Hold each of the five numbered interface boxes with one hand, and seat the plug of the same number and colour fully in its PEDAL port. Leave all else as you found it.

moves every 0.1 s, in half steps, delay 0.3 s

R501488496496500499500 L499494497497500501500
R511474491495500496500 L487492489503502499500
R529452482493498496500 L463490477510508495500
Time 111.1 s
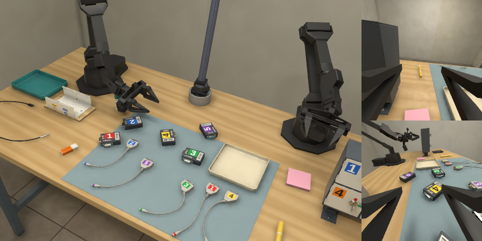C539 R482684495582525449446505416066 L611665432452518414413501549066

R541448471490492499500 L435490460523510489500
R545456466491486503500 L411496450531512483500
R535468471489482507500 L408502453529510482500
R524480478489484507500 L423506464523506487500
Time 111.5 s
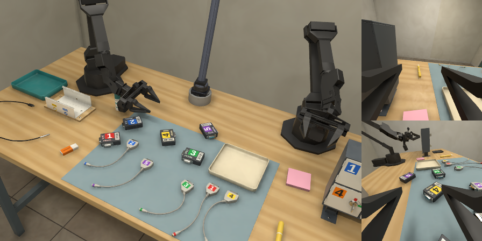C539 R484683494582526449446505416066 L608665431451522416414501550066

R515490486492486506500 L445506476516502489500
R508494488492488504500 L459504482513500492500
R508494490492488504500 L465502484513500494500
R506492489492488504500 L466502487510502495500
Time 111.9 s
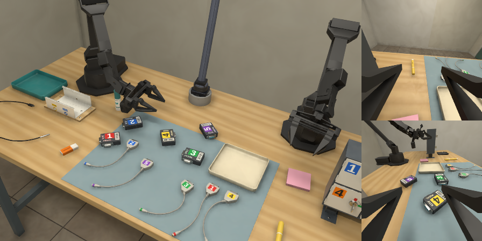C539 R489679491586527456454500411066 L596666425450539423416501555066

R508492490492488504500 L470502488508502496500
R505492491493490502500 L478500491505502497500
hold
hold
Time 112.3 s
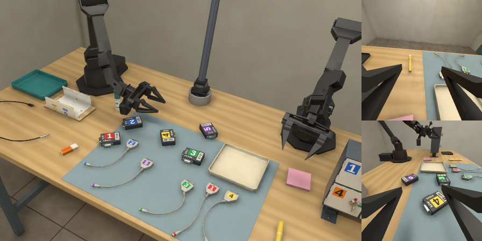C539 R490679490587528460460496408066 L592668423451547426417501555066

hold
hold
R508492488493490502500 L476498490508502496500
R512496483489480507500 L457508484516502490500
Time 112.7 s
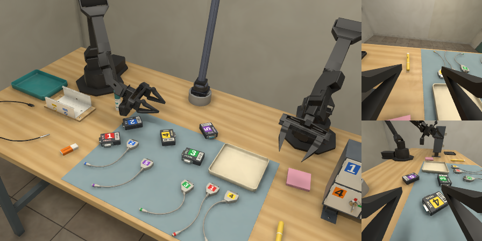C539 R490680490588529463463494407066 L590669422452549427417501556066

R513498481486470512500 L435520479525502483500
R513500481482464515500 L424530475530500478500
R514502483481460519500 L413538476533500475500
R513502485479456520500 L406544478537498472500
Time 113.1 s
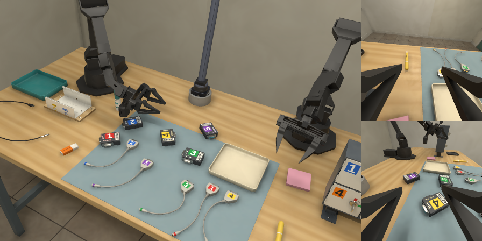C539 R491680489590531468469490405066 L587670421453554430417501556066

R513502485479456520500 L403548483535498471500
R511502485479456520500 L401550487535498471500
R511502485479456520500 L401552488535498471500
R513502485478456522500 L401556488533496471500
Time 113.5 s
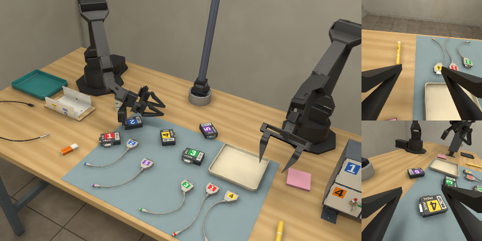C539 R493681488591538484492480402066 L574677418463572442417502556066

R513502485478456522500 L408558491529498476500
R513502485478454522500 L420556493523498480500
R513500485480454521500 L442548491
R511498485480454521500 L459534491
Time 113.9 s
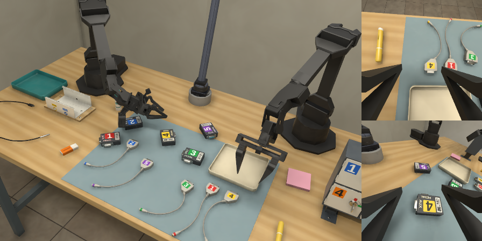C539 R494683486588548501517470406066 L560687416477587456416505555066

R511498485480456523500 L475518492
R511498485478456522500
R511500485478456522500 L487494494
R514500483478456522500
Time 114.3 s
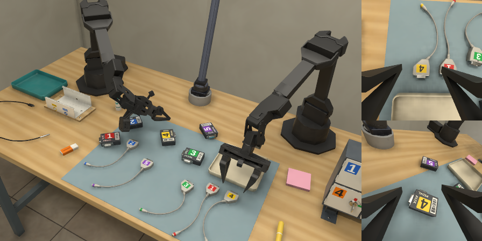C539 R496684484579559516543465417066 L552696415484592464417507555066

R514498483480454523500
R514498483480454523500
R512498483480454521500
R510500482479456520500
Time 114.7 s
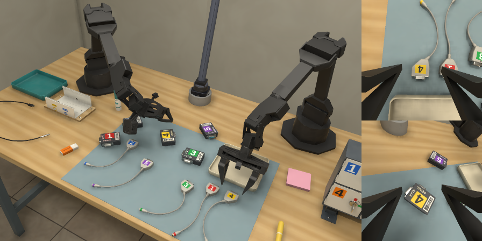C539 R497686482565571526565464433066 L552697415484592465416507555066

R510498482479456520500
R510498482478456522500
R512496483478456522500
R513496481478456522500
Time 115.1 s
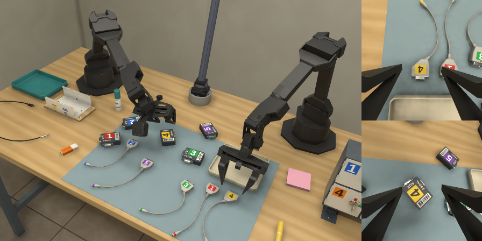C539 R498687480549581532583468455066 L552697415484592465416507555066

R513496481478456522500
R511496480480456523500
R510496482480456523500
R508498482480456523500
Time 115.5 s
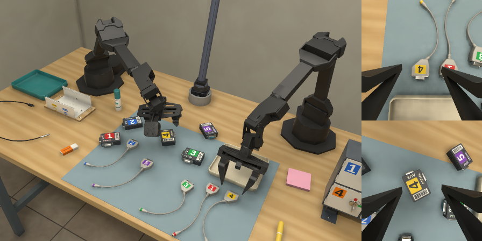C539 R499688477531590532595476479066 L552697415484592465416507555066

R508504484481462519500
R506514487484468516500
R506522494488478511500
R505528497494488506500
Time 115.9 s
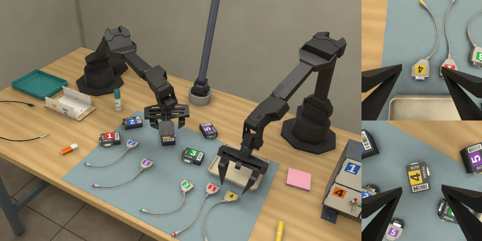C539 R500690474511595528599487503066 L552697415484592465416507555066

R505518497
hold
R503502499
hold
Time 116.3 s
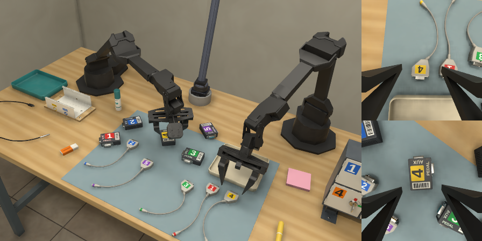C539 R500694473502597524599494515066 L552697415484592465416507555066

L491492495497502503492
R504490499493498496500 L498508499497502501500
R504492501491498495500 L504526506500502500500
R501522504493500496500 L510542509
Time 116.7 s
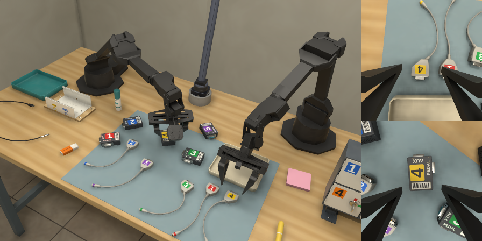C539 R500696473502597524599495515066 L552697415484592465416507555065

R500542506497500497500 L507548511500500500500
R501534504 L504544506
R504516501495500496460 L500540500
R504502499497500497460 L499530497
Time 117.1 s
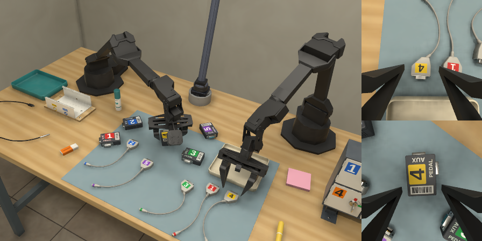C539 R499703474501597525599495515066 L553701416484592465417507555058

R505496497496500499460 L499520497
R501496496496500499460 L499510497
R501496496496500499460
R501496496498500499490
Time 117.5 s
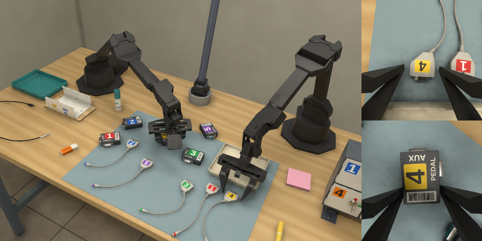C539 R500707475502597525599494515052 L553707417485592465417507555058

R501496496498500499490 L499500497500500500460
R501496496498500499490 L501500498500500500460
L501502498500500500460
L495502503499502502460
L494502504499502502460
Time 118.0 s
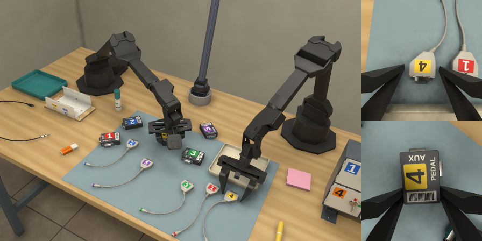C539 R500707475502597524599494515049 L553708416484592465417507555058

hold
L494502504
hold
hold
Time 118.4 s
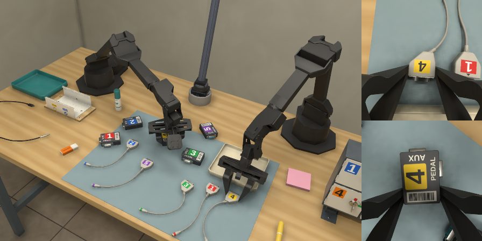C539 R500707475502597524599494515049 L554708416485592464417507555039

R504452493495500496500 L497462497497500503500
R507408492491498495500 L496422492494500506500
R510374489488494492500 L498392493492500506500
R513350485483490488500 L492370493485504508500
R518338483474480483500 L485380506477510507500
R523340482469472479500 L479402520467518504500
R522348484465464478500 L475416532461526502500
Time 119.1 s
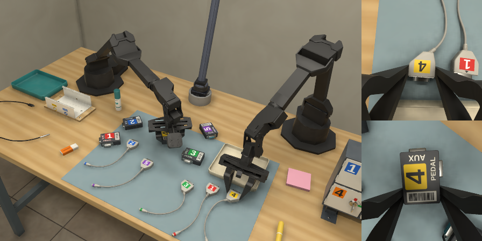C539 R499704475501597525599495516049 L555705416486593465417508555039

R519356487463460477500 L474426540458530501500
R516358490461458477500 L474428540456532500500
R518358491462458475500 L476428542456532500500
R516366497463458477500 L476428541454532498500
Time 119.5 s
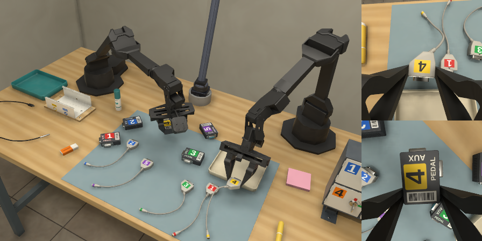C539 R501689473503598517595492529049 L553693418484588455421516559039

R515370501465460478500 L474430540454532498500
R516370503465460478500 L476430541454532500500
R518366504464460476500 L478432541454532500500
R519364506464460476500 L480432542454532500500
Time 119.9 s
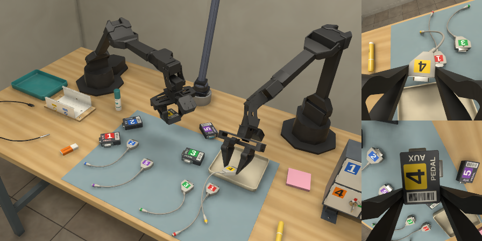C539 R503676471510599504585489551049 L550687425479578441432532566039

R520366509462460475500 L477432543454532500500
R522368511461460477500 L477432543455532502500
R522370511461460477500 L475434544455532502500
R520374515461460477500 L475436544455532502500
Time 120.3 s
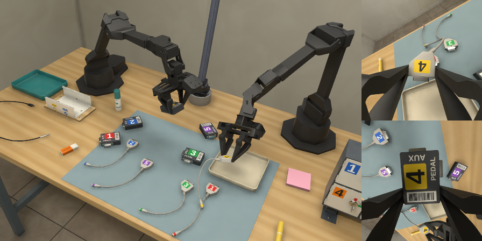C539 R506665471518598494571491570049 L547681431471564429444549567039

R520378521462460475500 L477438545455532502500
R519378525462460475500 L477440543455532502500
R520380530462460475500 L479440544455532502500
R520382530462462475500 L477440543454532504500
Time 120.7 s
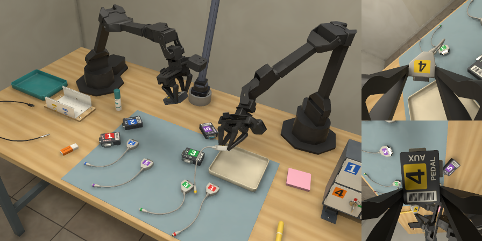C539 R510653471529594484553498585049 L544675438460548422457565563039

R519386532460462474500 L477442545454532504500
R519388533460462474500 L476450547455532502500
R519388538460462474500 L476460549456530498500
R520390542462462475500 L476466549457530496500
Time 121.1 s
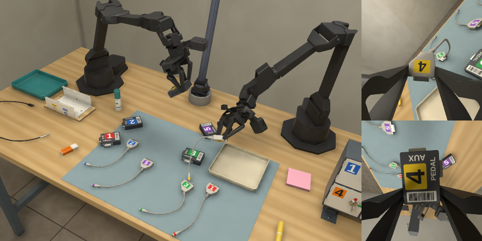C539 R513644474542588478533508594049 L540670444447532421468579553039

R521392545462462475500 L475470551456530494500
R519394546462462475500 L477470551456532494500
R518398548461462472500 L479468552455532496500
R517402550461464472500 L481466551456532498500
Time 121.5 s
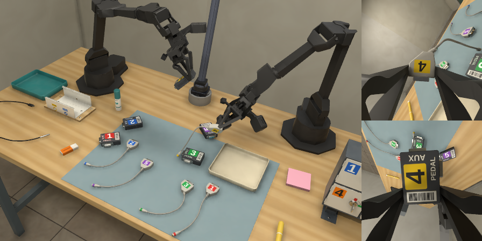C539 R517635477554580474514522597049 L537664451435515425477590538039

R519408552461464472500 L483464553456532498500
R520414555463464473500 L486458554456530500500
R521416559463464473500 L488450557455530502500
R518420561463466473500 L490444558456530505500
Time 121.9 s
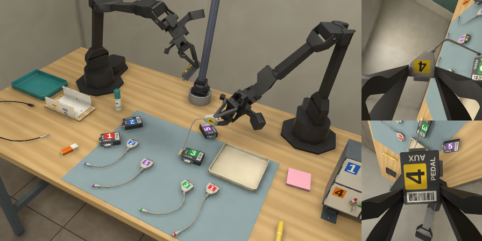C539 R522627482567570474496538593049 L533660459424501435484597520039

R514422559464468474500 L491438560456530507500
R510428552470474477500 L492436563456528507500
R505434544475480479500 L492434563455528508500
R500440534 L487434565456528507500
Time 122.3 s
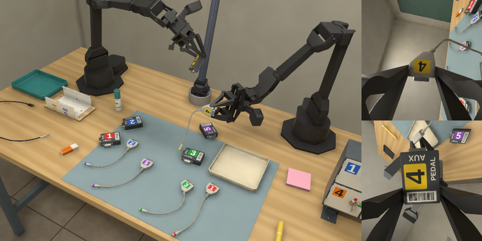C539 R526622488578558478483554583049 L531656467414490450488599500039

L483434566458530507500
L483434566458530507500
L483436566458530507500
L485436565455528508500
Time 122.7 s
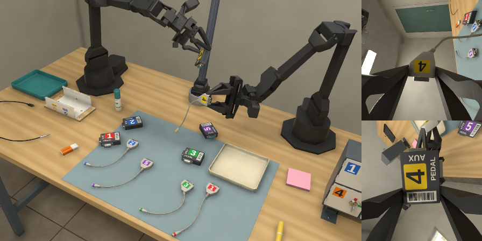C539 R529619493585551483477564573049 L528651476407481467487597479039

L486438563455528508500
L486438561455528508500
L486438561456526507500
L488438561455526508500
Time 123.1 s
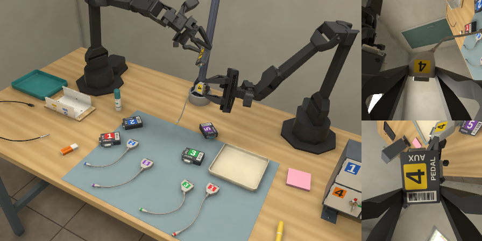C539 R529619493585550483477564573049 L525646487403477488484590460039

L488438563457528509500
L491438560457528509500
L493436554460526508500
L499434535466520508500
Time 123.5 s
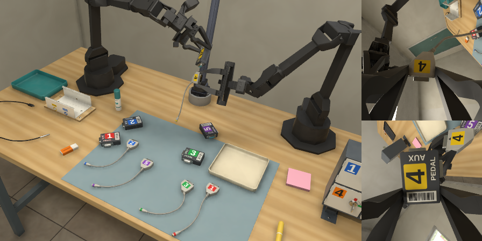C539 R529619493585550483477564573049 L522643496403478508477579443039

L505434516474514508500
L511436499482508509500
L512440489
L513446487
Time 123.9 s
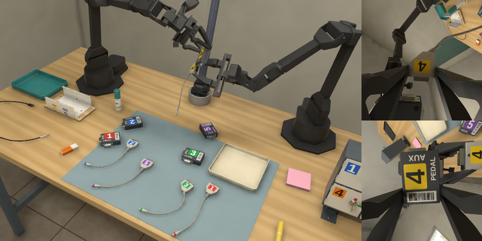C539 R529619493585550483477564573049 L520639505405482527468566432039

hold
hold
hold
hold
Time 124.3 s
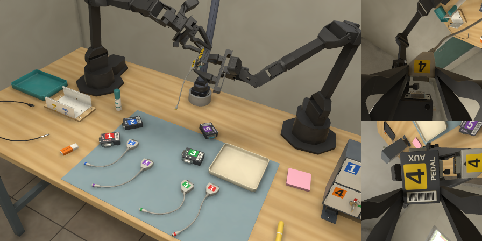C539 R529619493585550483477564573049 L521635505406485532466561428039

hold
hold
hold
hold
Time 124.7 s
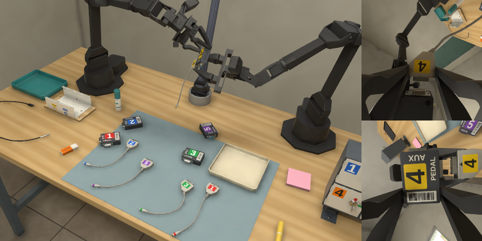C539 R529619493585550483477564573049 L521635505406485532466561428039

hold
hold
L508454496498504508500
L509448492496508505500
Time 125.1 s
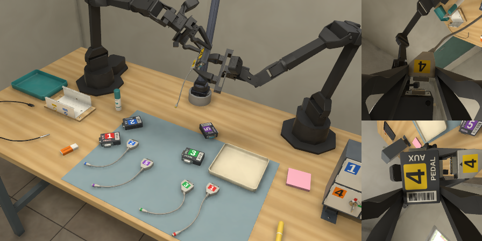C539 R529619493585550483477564573049 L521635505406485532466561428039

L510444489496508505500
L511444485496506505500
L511448487496504505500
L511452487
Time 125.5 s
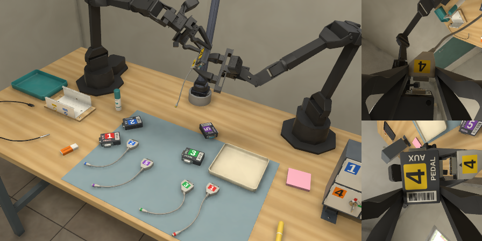C539 R529619493585550483477564573049 L521634504407486534465561429039

hold
hold
hold
R501496517506498500500 L513434481496494520500
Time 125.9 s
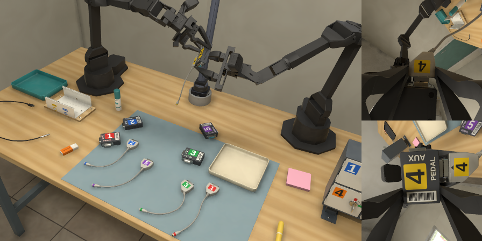C539 R529619493585550483477565573049 L522632503408489537464561429039

R507534517517500506500 L515414473493490527500
R511548518523500507500 L519404468490488530500
R511554518527502509500 L520398464492486531500
R511554518526500511500 L518396464
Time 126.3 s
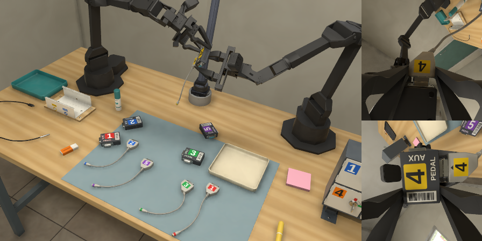C539 R529618493585550482477565573049 L522632503408489538464560429039

hold
R512550521515496511500 L519396466506490525500
R510546520510494509500 L519396466513492525500
R510544520
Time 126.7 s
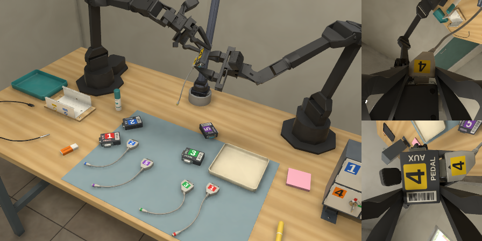C539 R529619493585550483479562575049 L522632502408489537463555425039

L519396466508492526500
R511544518518498510500 L521394467501490530500
R511546518524500510500 L519392466496488530500
L519392466494488530500
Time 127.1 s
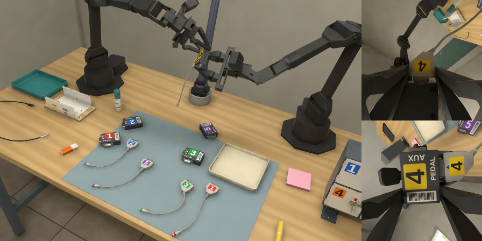C539 R529619493585550483478563575049 L522632502408489537464557426039

hold
R511546518520498509500 L521394467499490529500
R511542518516498508500 L520398471503492528500
R508520515507496504500 L515418480506494521500
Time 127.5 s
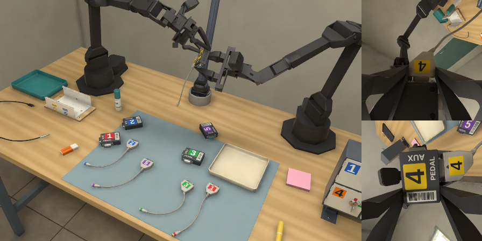C539 R529619493585550483478562575049 L521632502408490537464556426039

R503494511500496500500 L510442489506498513500
R498472508493498496500 L509466499506500506500
R494452504488498492500 L508486509506502502500
R493448502486498491500 L510490509504504501500
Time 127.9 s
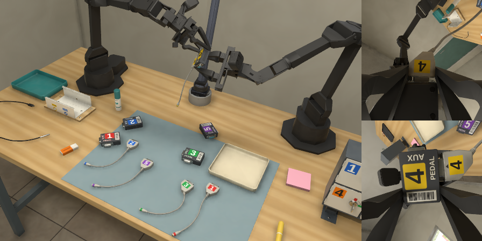C539 R529619493585550483478562575049 L521632502408490537464557426039

L509490511
R493448502
hold
R492456504489500494500 L508488509503502503500
R499490510498498499500 L510456495506500513500
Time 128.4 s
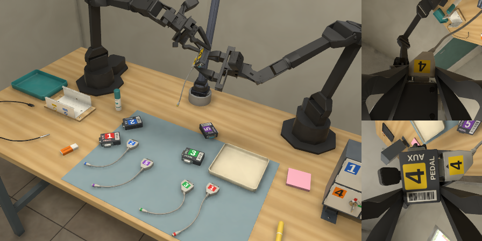C539 R529619493585550483478562575049 L521632502408489537464558427039

R505524518509496505500 L512426483509496524500
R506534521510496508500 L514414477510496527500
R506542521511496510500 L513410473513494525500
R506548519511496512500
L510416470511492523500
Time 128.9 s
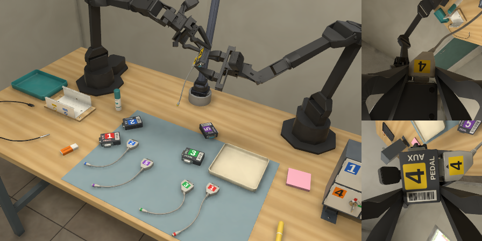C539 R529618493585550484478563575049 L522631502408488537463558427039

R505552518515498511500 L511414468509490524500
R505550516517498512500 L510418470505490525500
R502532513512498508500 L509438478505492518500
R498508508505500504500 L507462485505496510500
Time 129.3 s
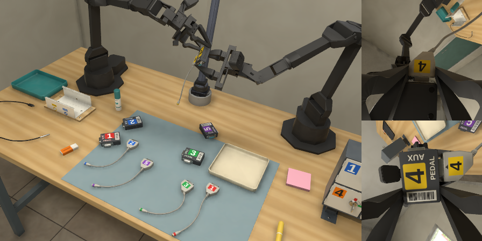C539 R529618494586549484478563575049 L522630502408487538462558428039

R492486504498500499500 L504484493505498504500
R489468501493502496500 L504504499504502499500
R487464500 L504508501503502497500
R488462498
R486462498
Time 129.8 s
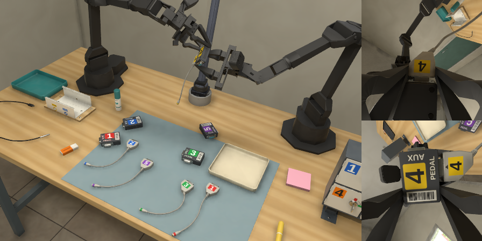C539 R529617494586549484478563575049 L522630502408486538462558428039

hold
hold
hold
R489462501 L503504499501500498510
R492464504494500494500 L503502499500500500508
